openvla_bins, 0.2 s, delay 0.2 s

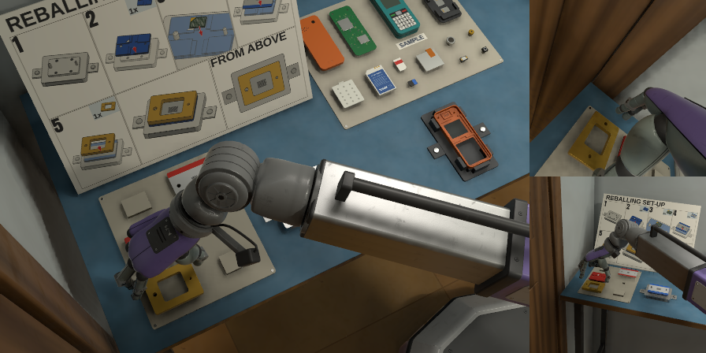R -141 140 902, -3 42 91, -89 40 -21, 83, tips 15 -1 122, 24 96 121, 6 97 123, -9 32 78, -18 33 70. Base. Camera 931, 4 -42 -91

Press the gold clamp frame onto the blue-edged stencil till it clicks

129 131 129 128 128 128 230 128 128 128 128 128 128 128 128 128 128 128 128 128 128 128 128 128 128
